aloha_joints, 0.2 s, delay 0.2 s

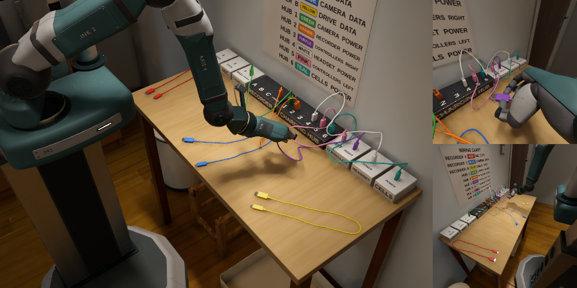R joints -65 57 112 -42 55, 280 547 84, -26 59 -76, 91 40 0, 5, tips 18 33 106, 18 60 108, 6 45 63. Torso joints 699. Base. Camera 921 -98 897, -61 40 -68, 59 81 -5
[-1.127, 0.994, 1.961, -0.728, 0.957, 0.05, 0.018, 0.033, 0.106, 0.018, 0.060, 0.108, 0.006, 0.045, 0.063, 0.699, 0.000, 0.000, 0.000]

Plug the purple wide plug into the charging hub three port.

[-1.123, 1.000, 1.958, -0.730, 0.954, 0.00, 0.018, 0.037, 0.104, 0.019, 0.056, 0.106, 0.006, 0.045, 0.063, 0.699, 0.000, 0.000, 0.000]
